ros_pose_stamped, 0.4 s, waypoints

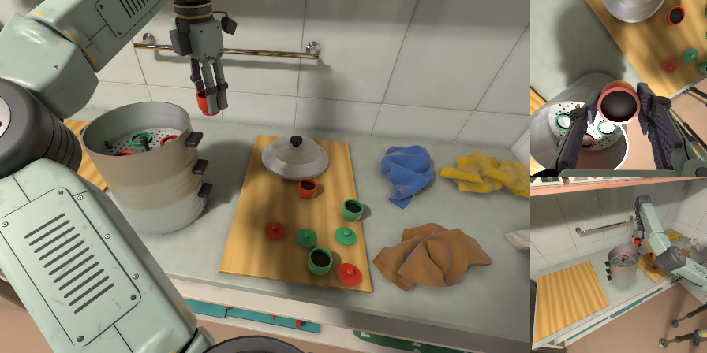R 757 50 308, 0 -1 -100, -79 -61 0, 49. Base. Camera 238 -10 560, 72 -9 -69, -12 -99 0
pose: {position: {x: 0.7571, y: 0.0503, z: 0.3080}, orientation: {x: 0.897, y: -0.442, z: 0.002, w: 0.003}}
gripper: {position: 0.0489}
base: {forward: 0.0000, left: 0.0000, turn_left: 0.000}

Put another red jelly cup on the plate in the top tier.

pose: {position: {x: 0.7713, y: 0.1414, z: 0.3020}, orientation: {x: 0.890, y: -0.457, z: 0.000, w: 0.000}}
gripper: {position: 0.0437}
base: {forward: 0.0001, left: 0.0003, turn_left: 0.000}
